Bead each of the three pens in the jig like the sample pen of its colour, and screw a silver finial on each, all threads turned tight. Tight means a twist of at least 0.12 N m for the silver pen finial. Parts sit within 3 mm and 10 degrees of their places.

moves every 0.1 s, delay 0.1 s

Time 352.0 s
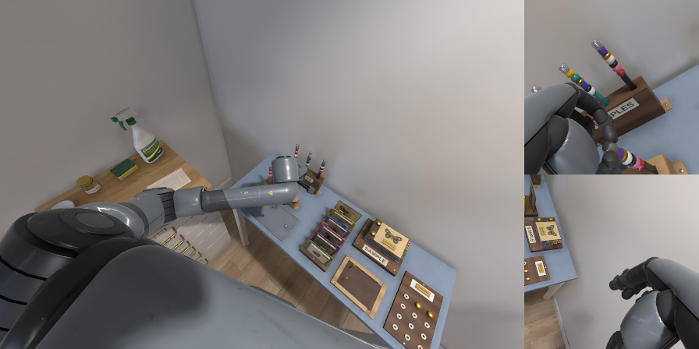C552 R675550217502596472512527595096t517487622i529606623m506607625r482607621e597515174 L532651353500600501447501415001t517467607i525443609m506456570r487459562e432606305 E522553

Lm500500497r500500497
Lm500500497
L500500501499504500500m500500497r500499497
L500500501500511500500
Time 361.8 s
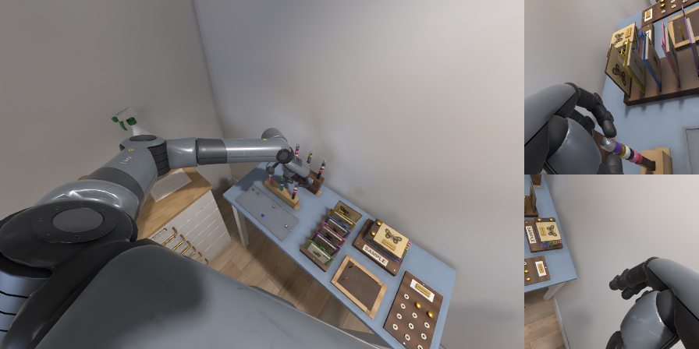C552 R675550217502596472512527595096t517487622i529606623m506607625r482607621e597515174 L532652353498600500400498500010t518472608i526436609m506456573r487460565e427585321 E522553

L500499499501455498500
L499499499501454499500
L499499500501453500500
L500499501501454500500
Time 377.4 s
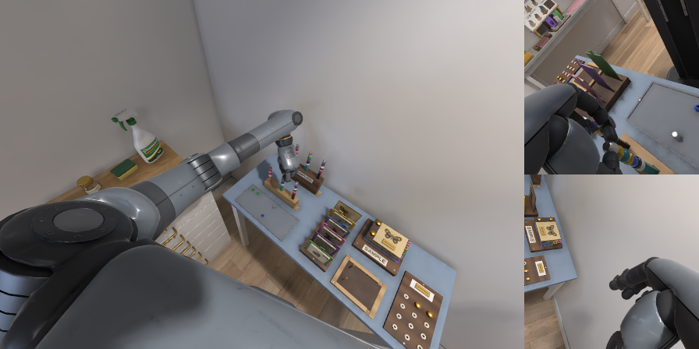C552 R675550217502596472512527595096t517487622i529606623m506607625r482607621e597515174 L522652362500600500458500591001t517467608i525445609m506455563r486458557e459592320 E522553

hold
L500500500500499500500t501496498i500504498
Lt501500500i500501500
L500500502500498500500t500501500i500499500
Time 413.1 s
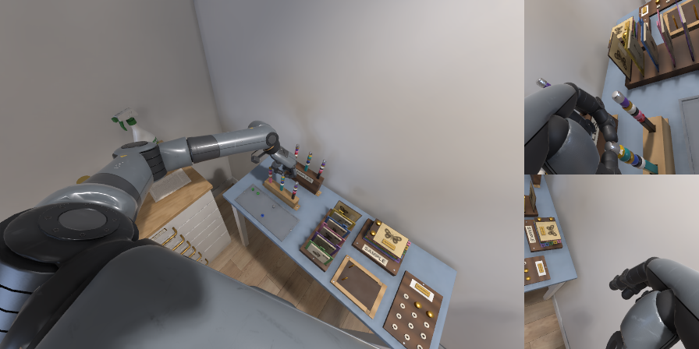C552 R675550217502596472512527595096t517487622i529606623m506607625r482607621e597515175 L521652364500600501408500539001t516466607i525444609m506455563r486458557e435583324 E522553

L501501498499554501500
L501500498499544501500
L500500498500524501500
hold
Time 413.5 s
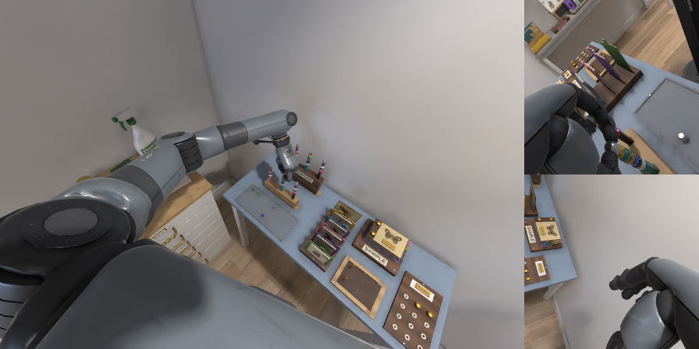C552 R675550217502596472512527595096t517487622i529606623m506607625r482607621e597515174 L521652363501600500452500588001t516466607i525444609m506455563r486458557e452580327 E522553

L499500500500501500500
hold
hold
hold
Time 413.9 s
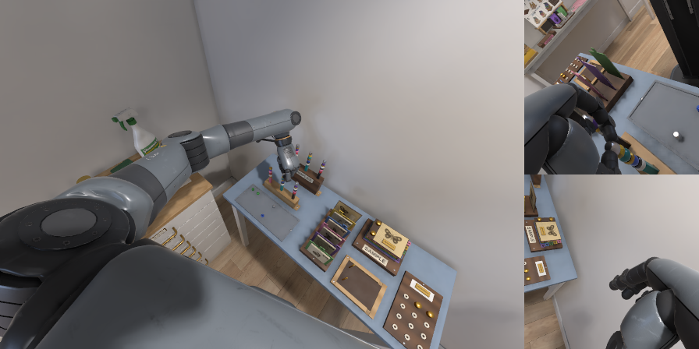C552 R675550217502596472512527595096t517487622i529606623m506607625r482607621e597515175 L522652363501600500455500589001t516466607i525444609m506455563r486458557e454580327 E522553

hold
L499501500
hold
hold
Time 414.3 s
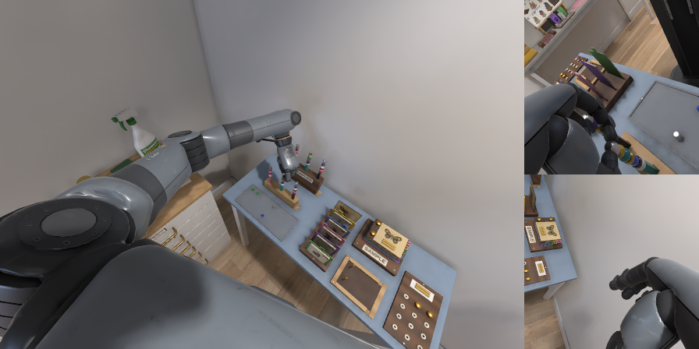C552 R675550217502596472512527595096t517487622i529606623m506607625r482607621e597515175 L521652363501600500455500589001t516466607i525444609m506455563r486458557e453580327 E522553

hold
L500501501500499501500t504484492i499515490
Lt502494498i500506497
L498501502501498500500t500501500i500499500
L496501503501494500500t500501500
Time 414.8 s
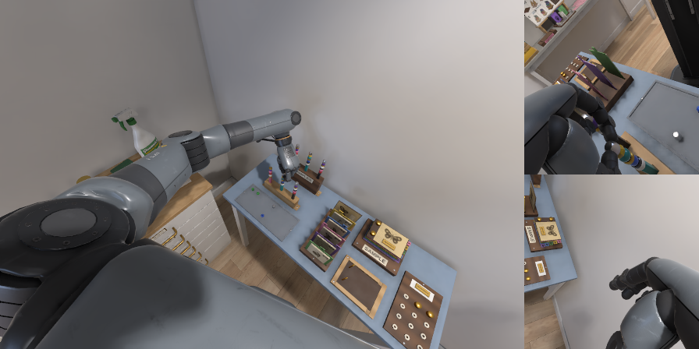C552 R675550217502596472512527595096t517487622i529606623m506607625r482607621e597515175 L521652363500600500454500589001t516467607i525443609m506455563r486458557e453580327 E522553

L496501503500478500500t500502500i500498500
L497501502500462499500t500502500i500498500e456507494
L498500501500455499500t500505500i500494500m500500501r500500501
L498499500500454499500t501504500i501494500m500501505r500501505
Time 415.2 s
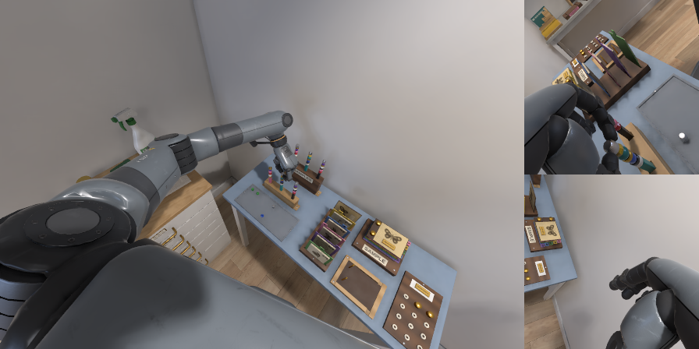C552 R675550217501596472512527595096t517487622i529606623m506607625r482607621e597515174 L520652364499600501423499564005t516469607i525440609m506455563r486458557e437582325 E522553

L498499500500453499500t501502500m500502507r500501505
L499499500500453499500i500499500m500501508r500501505
L500500499500454499500m500500506r500501505e471511481
L500499499501454499500m500500504r500501504e480523476
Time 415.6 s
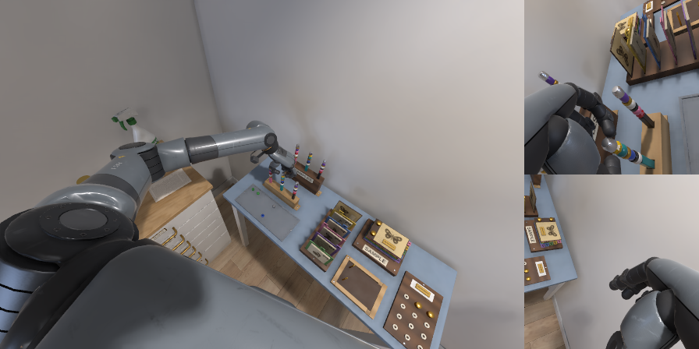C552 R675550217501596472512527595096t517487622i529606623m506607625r482607621e597515175 L519652364499600500400499500010t517472607i526435609m506457571r487459563e422585318 E522553

L500499499501453499500
L500499499501453499500m500500501r500500501
L500499499501453499500
L501499500501456499500
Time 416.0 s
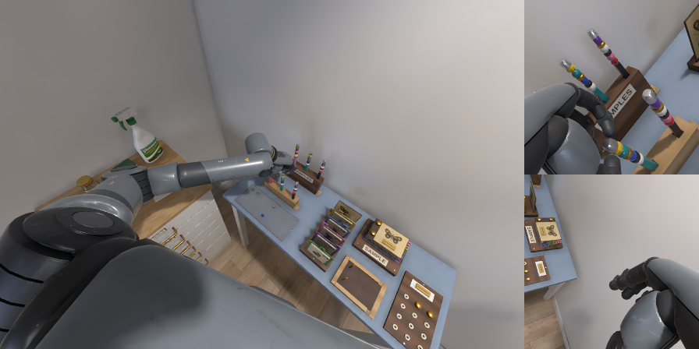C552 R675550217502596472512527595096t517487622i529606623m506607625r482607621e597515175 L519652364499600499423499436010t517472607i526436609m506456574r487460566e421599307 E522553

L501499500501472500500
hold
hold
hold
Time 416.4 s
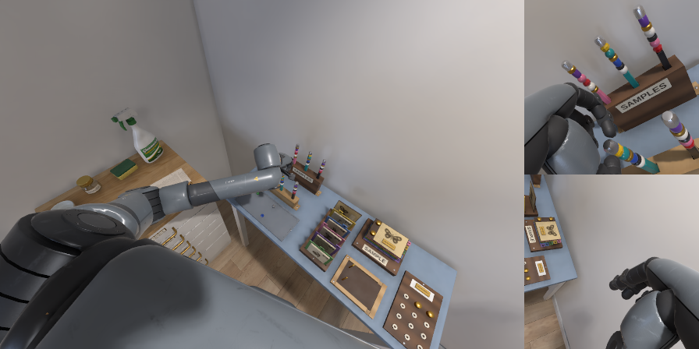C552 R675550217501596472512527595096t517487622i529606623m506607625r482607621e597515175 L519652364500600500448500414010t517472607i526436609m506456574r487460566e424604304 E522553

hold
L500500500
L501500501t501496500i500505500
L502500502
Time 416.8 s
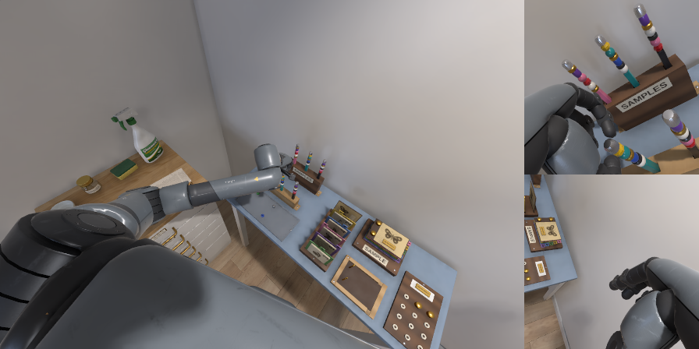C552 R675550217502596472512527595096t517487622i529606623m506607625r482607621e597515175 L519652364499600500448500414010t517472607i526436609m506456574r487460566e425604304 E522553

L501500502i499505500
Lt500498500i500505500
Li500505500
Lt500500499i500503498
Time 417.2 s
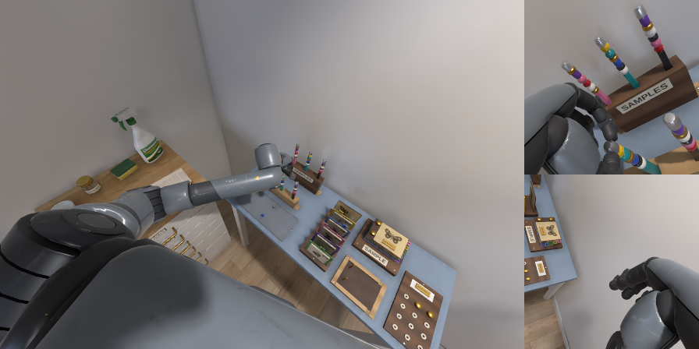C552 R675550217502596472512527595096t517487622i529606623m506607625r482607621e597515174 L519652365499600500448500414003t517468607i525442609m506456574r487460566e425604304 E522553

Lt501493496i499508494m500500498r500500498
Lt502485493i499513491m500500497r500500497
L501500500500504500500t502484493i499514491m500500497r500500497
L501500498500511500500t502490496i499510494m500500497r500500497
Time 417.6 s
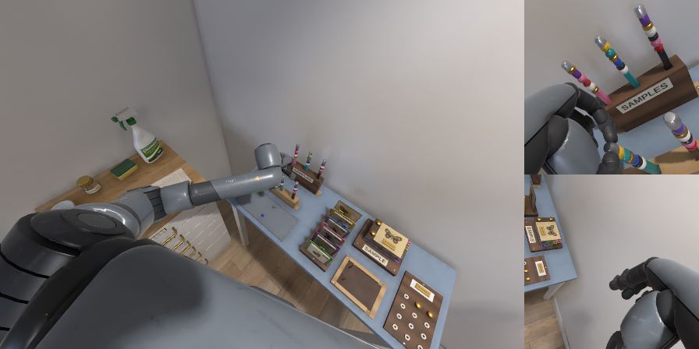C552 R675550217502596472512527595096t517487622i529606623m506607625r482607621e597515174 L519652365499600500448500415001t517468606i525444608m506456572r487460564e425603304 E522553

L501500497500512500500t502493497i500507495m500500497r500500497
L500500498500507500500t502492497i500508495m500500497r500500497
L500500500t501493497i499507496m500500497r500500497
Lm500500497
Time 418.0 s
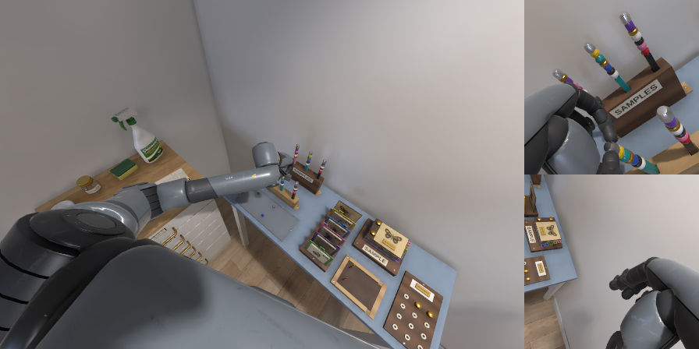C552 R675550217502596472512527595096t517487622i529606623m506607625r482607621e597515175 L520652364499600501437500422002t517468607i525443608m506456568r487460560e423602305 E522553

Lm500500497r500499498
Lm500500497r500499498
L500501500499505500500
L500501500499513500500
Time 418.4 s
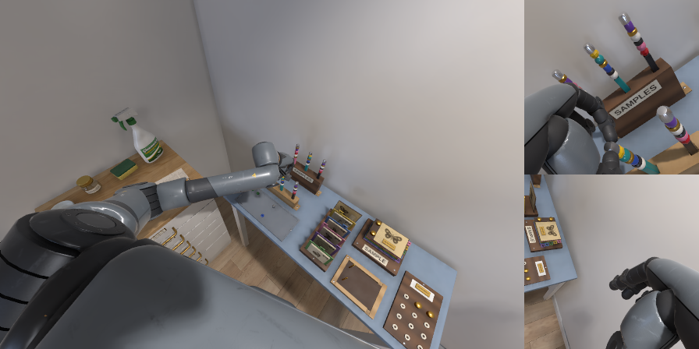C552 R675550217502596472512527595096t517487622i529606623m506607625r482607621e597515175 L520652364500600500436500423002t517468607i525443608m506456564r487459557e423601306 E522553

L500500500500518500500m500499499r500499499
L500500500500520500500t501492496i499508495
L500500500500516500500t501493497r500499499
Lt501491496i499509494r500499500
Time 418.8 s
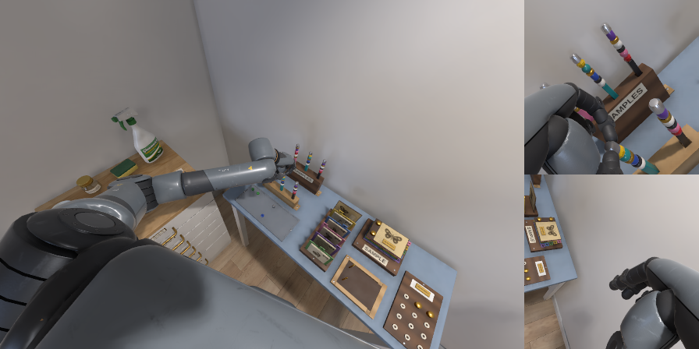C552 R675550217502596472512527595096t517487622i529606623m506607625r482607621e597515174 L520652364500600501419500442002t518467606i525443608m506455563r486458556e420596310 E522553

L500500500t501494497i500507496
Lt500492497i499508495
Lt501490496i499510494
Lt501488495i499512493
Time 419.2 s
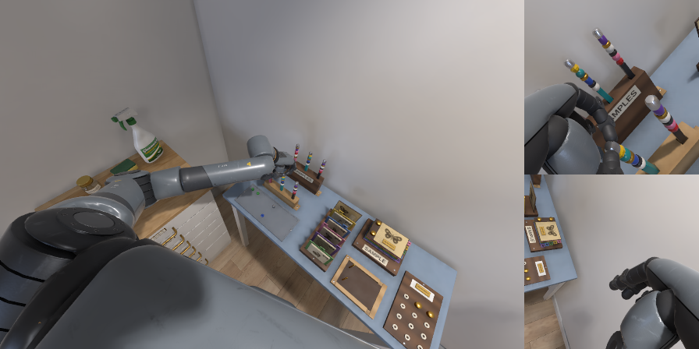C552 R675550217502596472512527595096t517487622i529606623m506607625r482607621e597515175 L520652364500600501417500444002t518467606i525443608m506455563r486457556e420595310 E522553

L500500500500503500500t502485493i499515491
L500500500500513500500t502483492i499516489
L501500500500521501500t502482491i499517488
L500500500499516501500t502480490i498519487
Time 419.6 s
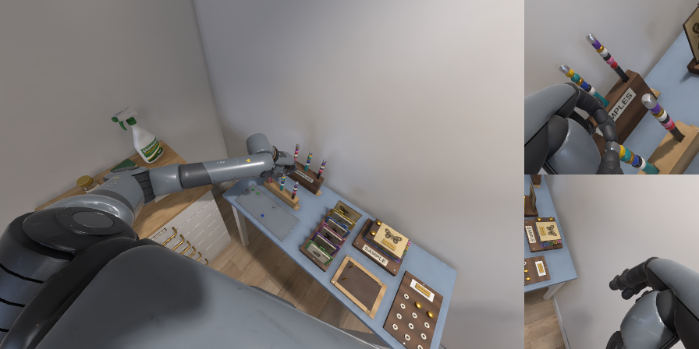C552 R675550217502596472512527595096t517487622i529606623m506607625r482607621e597515175 L521652364500600501409500459002t518467607i525443608m506455563r486457556e420591313 E522553

L500500500499506500500
Lt502484492i499516490
hold
Lt502482491i498518488
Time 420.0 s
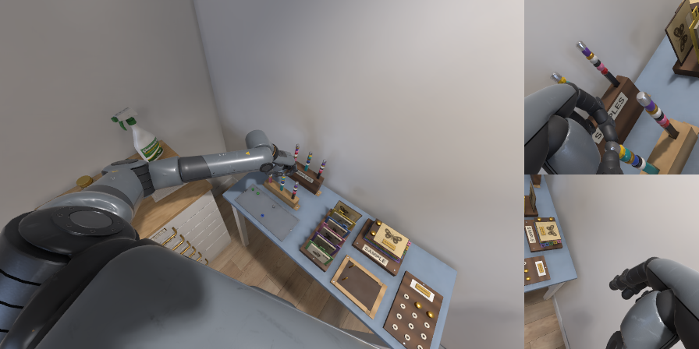C552 R675550217502596472512527595096t517487622i529606623m506607625r482607621e597515175 L521652364500600500407500464002t518467607i525443609m506455563r486457556e420590314 E522553

Lt503480490i499520487
L499501500
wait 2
L499501499500508501500
L499501499500515501500
L500502500500518501500
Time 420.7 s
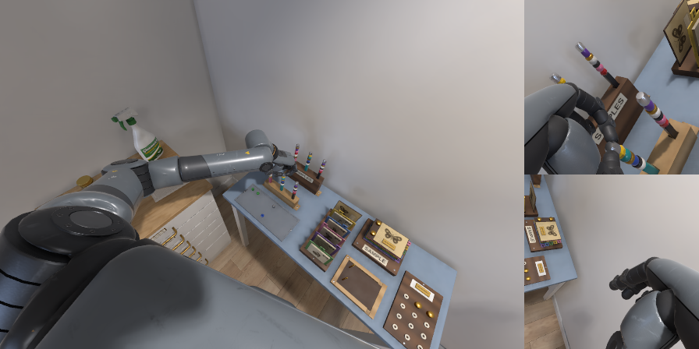C552 R675550217502596472512527595096t517487622i529606623m506607625r482607621e597515175 L521652364500600501404500471001t518467607i525444609m506455563r486457556e421588316 E522553

L500502500499517500500
L499502499499510500500
hold
L499502500500501501500
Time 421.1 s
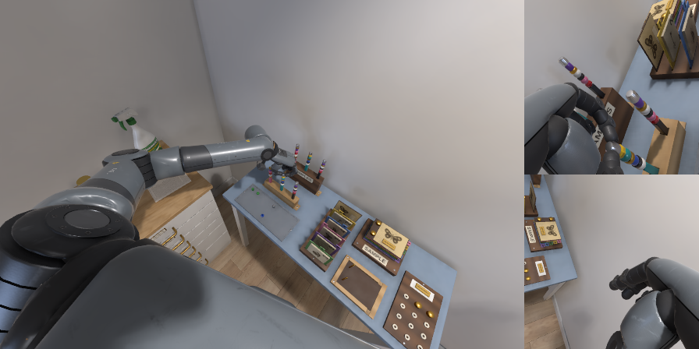C552 R675550217502596472512527595096t517487622i529606623m506607625r482607621e597515175 L521652364500600501401500490001t518467607i525444609m506455563r486457556e422586318 E522553

hold
hold
L500502499499514501500
L500502499499526501500
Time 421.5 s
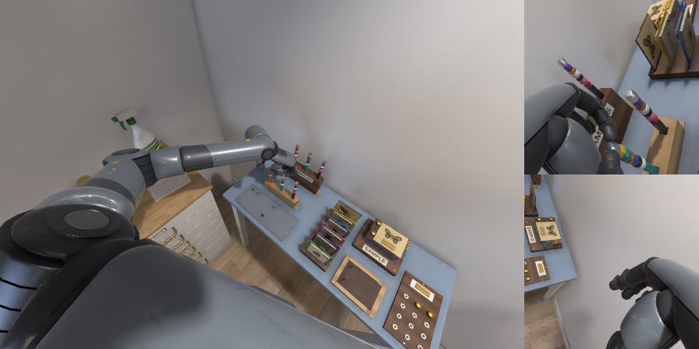C552 R675550217502596472512527595096t517487622i529606623m506607625r482607621e597515175 L521652364500600501400500493001t518467607i525444609m506455563r486457556e423585319 E522553

L500502499500520500500
hold
hold
hold
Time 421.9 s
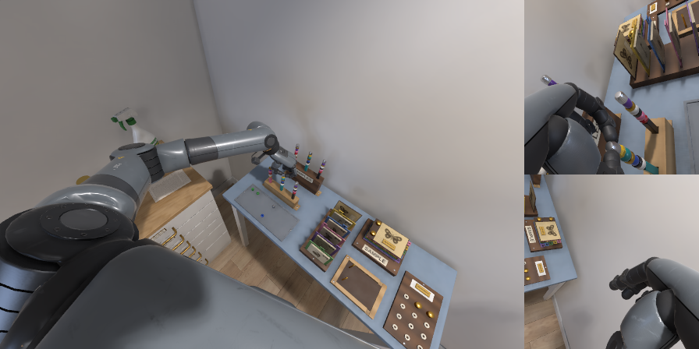C552 R675550217502596472512527595096t517487622i529606623m506607625r482607621e597515174 L521652364501600501401501515001t518467607i525444609m506455563r486457556e426584321 E522553

hold
hold
L500502500500511501500
L500501499500519501500
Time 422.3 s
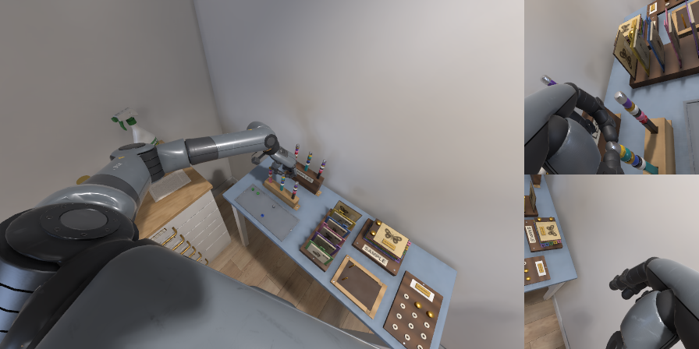C552 R675550217502596472512527595096t517487622i529606623m506607625r482607621e597515175 L521652364501600501402501517001t518467607i525444609m506455563r486457556e427584321 E522553

L500501499500514501500
L500501500500506501500
hold
hold
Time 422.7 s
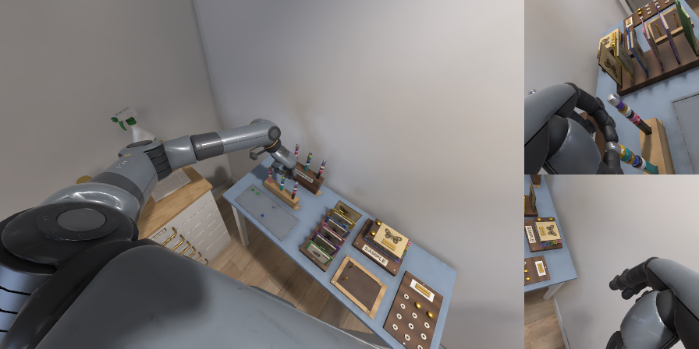C552 R675550217502596472512527595096t517487622i529606623m506607625r482607621e597515174 L521652363501600501406500534001t518467607i525444609m506455563r486457556e430583322 E522553

hold
L499502500500509501500
L499502499500517501500
L500501499500513501500
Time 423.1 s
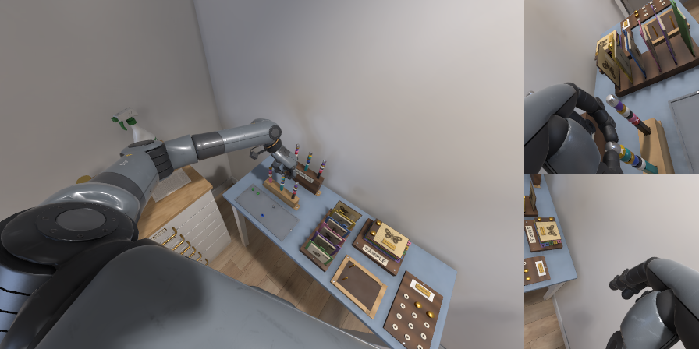C552 R675550217502596472512527595096t517487622i529606623m506607625r482607621e597515175 L521652363500600501409500542001t517467607i525444609m506455563r486457556e434583324 E522553

hold
L499501500500501500500
hold
hold
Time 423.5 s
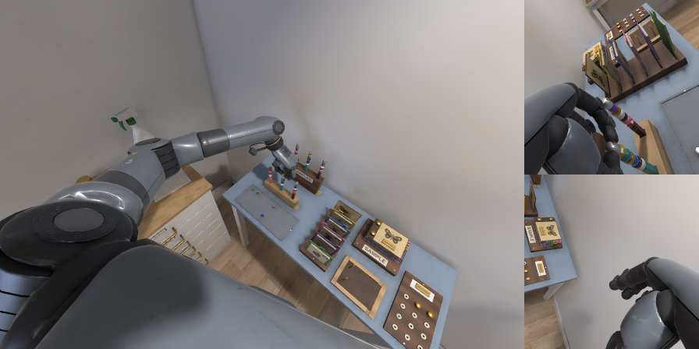C552 R675550217502596472512527595096t517487622i529606623m506607625r482607621e597515175 L521652363501600500413500549001t518467607i525444609m506455563r486457556e435583324 E522553

L500502500500510501500
L500502499500521501500
L499502499500525501500
L499502499500524501500
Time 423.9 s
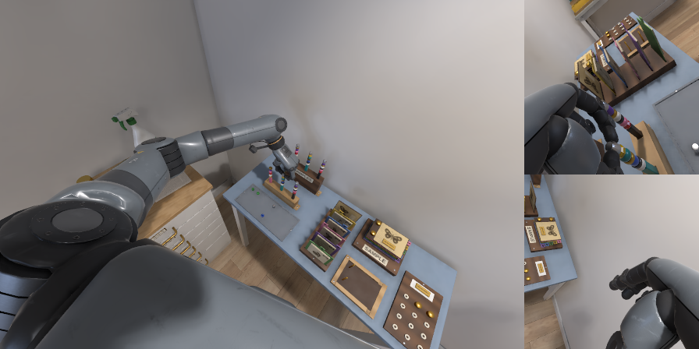C552 R675550217502596472512527595096t517487622i529606623m506607625r482607621e597515175 L522652363501600500424500565001t518467607i525444609m506455563r486457556e442583326 E522553

L499501499500516501500
hold
hold
hold
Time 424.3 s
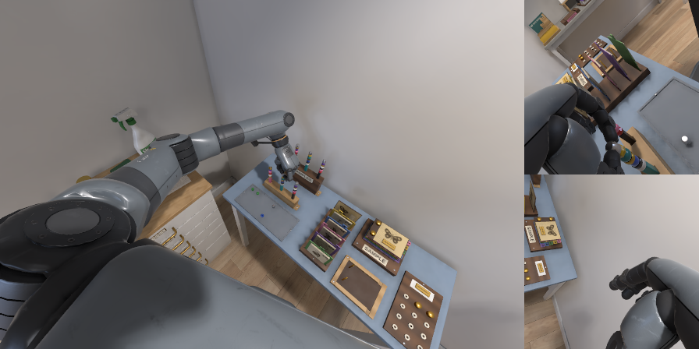C552 R675550217502596472512527595096t517487622i529606623m506607625r482607621e597515175 L521652363500600500438500578001t518467607i525444609m506455563r486457556e446582326 E522553

L499501500501499500500t500489495i499511494
L499502501501498500500t501500500i500501500
L497502502500498501500t500501500i500499500
L495501503500494501500t500502500i500498500e492497500
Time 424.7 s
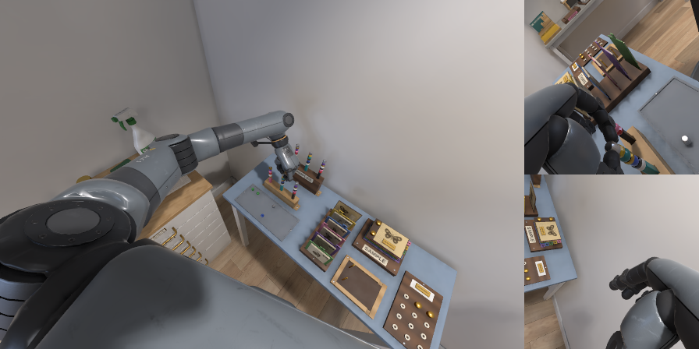C552 R675550217502596472512527595096t517487622i529606623m506607625r482607621e597515175 L521652363501600500436500577002t518468607i525443610m506455563r486457556e446582326 E522553

L496501502500477500500t500502500i500498500e472500496
L497500502501459500500t500503500i500497500
L497499501501451500500t500505500i501493499m500501504r500502504
L497498501501450499500t500503500m500500506r500503506
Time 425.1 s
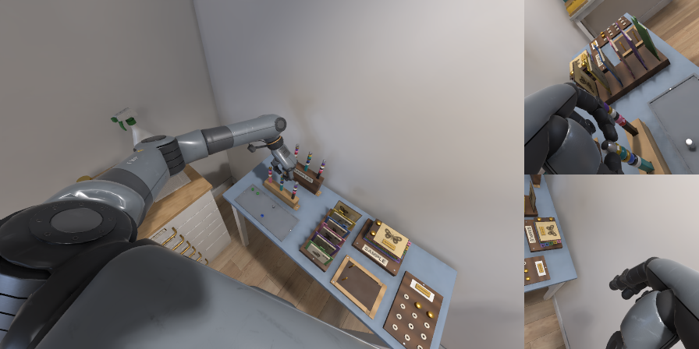C552 R675550217501596472512527595096t517487622i529606623m506607625r482607621e597515174 L519652364498600501410498544007t518471607i525440610m506455563r486457557e430583323 E522553

L499499499500452498500t499500500i500497499m500500506r500502507e466511480
L501499499500453498500m500500506r500501506e475521476
L501499499501453499500m500500505
L500498500501452499500m500500504r500500502
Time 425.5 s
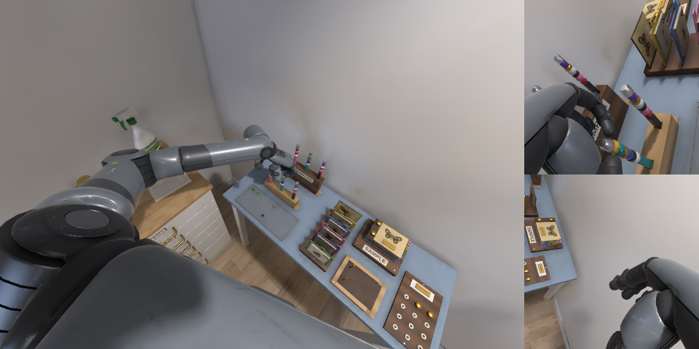C552 R675550217502596472512527595096t517487622i529606623m506607625r482607621e597515175 L519652364498600499403498475010t517472607i526435608m506456572r487460565e419590314 E522553

L500498500501451499500
L500499500501450499500
L501498501502463499500
L501499501501483500500
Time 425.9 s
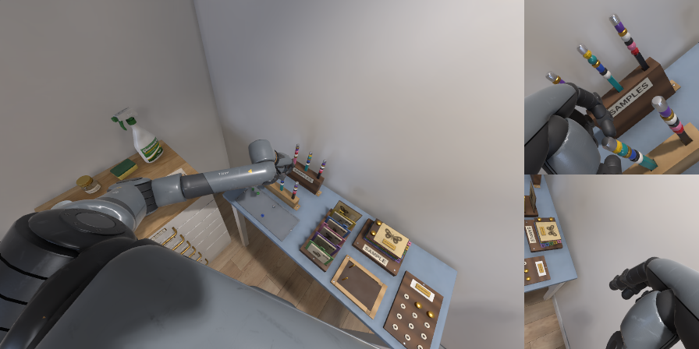C552 R675550217502596472512527595096t517487622i529606623m506607625r482607621e597515175 L519652363500600499442499418010t517472607i526435608m506456574r487460566e424603304 E522553

L500500501
hold
hold
hold
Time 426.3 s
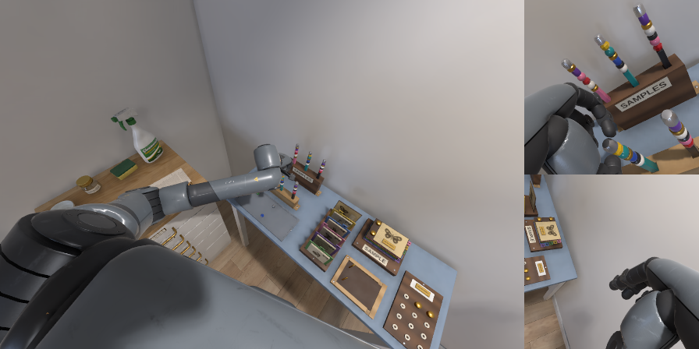C552 R675550217502596472512527595096t517487622i529606623m506607625r482607621e597515174 L519652364500600499449499414010t517472607i526435608m506456574r487460566e424604303 E522553

hold
L501499500
hold
hold
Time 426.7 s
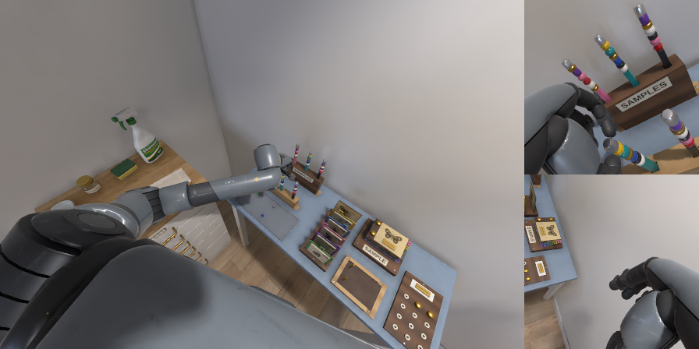C552 R675550217502596472512527595096t517487622i529606623m506607625r482607621e597515175 L519651364499600500449499414010t517472607i526435608m506456574r487460566e425604304 E522553

hold
L501500501t500497500i500503500
L502500502t500496500i500504500
Lt500496500i500504500
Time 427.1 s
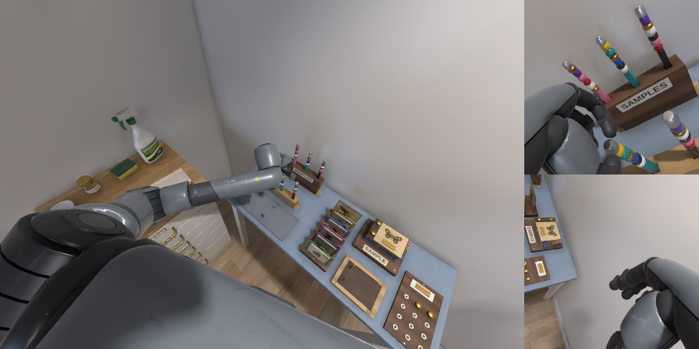C552 R675550217502596472512527595096t517487622i529606623m506607625r482607621e597515175 L519651364500600500449499414007t517470607i525438608m506456574r487460566e425604304 E522553

L500500501i500504500
Li500504500
Lt500498500i500504500
Lt501499499i500503499
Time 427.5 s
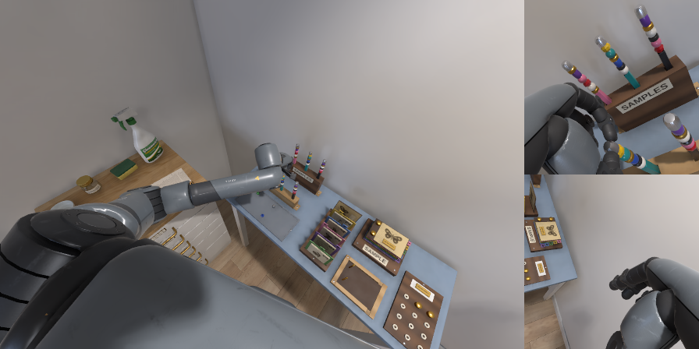C552 R675550217502596472512527595096t517487622i529606623m506607625r482607621e597515175 L519651364500600500449499414003t517468608i525442609m506456574r487460566e425604304 E522553

L500500500500501500500t501491496i499508495m500500498r500500498
L501501499500508500500t502485492i499513491m500500497r500500497
L502501498500514500500t503483491i499515490m500500497r500500497
L501500498500510500500t503484493i499515491m500500497r500500497
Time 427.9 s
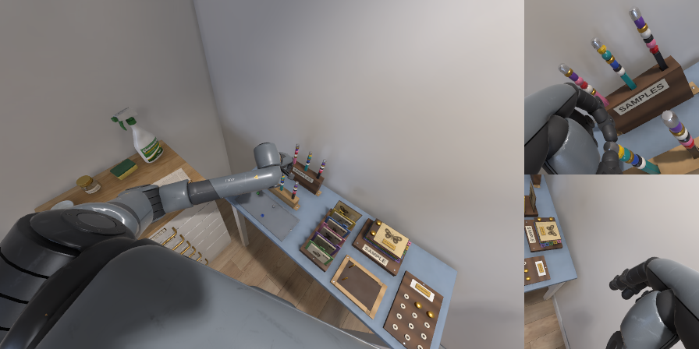C552 R675550217502596472512527595096t517487622i529606623m506607625r482607621e597515175 L520652364500600500440500420001t517466607i525442608m506456572r487460563e424602305 E522553

L500500499500504500500t502489495i499512494m500500497r500500497
Lt501491496i499509495m500500497r500500497
Lm500500497r500500497
L500501500500502500500m500500497
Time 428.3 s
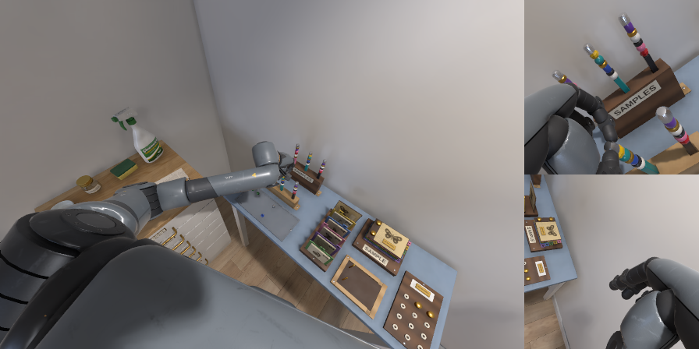C552 R675550217502596472512527595096t517487622i529606623m506607625r482607621e597515175 L520651364500600500437500422001t517466607i525442609m506456568r487460560e423602305 E522553

L500501500500511500500m500500497r500499498
L500501500500521501500i499510494m500500497
L501501500499526500500t502488495i499512493r500499499
L501500500499525500500t501491496i499509495m500499498r500499499
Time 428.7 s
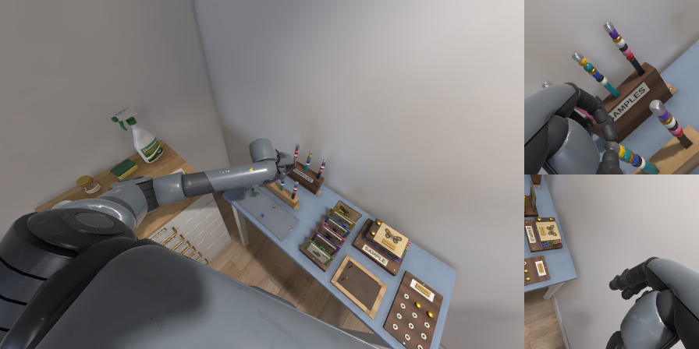C552 R675550217502596472512527595096t517487622i529606623m506607625r482607621e597515175 L520652364499600501419500441001t518466607i525443608m506456564r487459558e421596309 E522553

L501500500500516500500r500499499
Li499510495r500499499
Lt501489496i499511494
Lt501487494i499513492
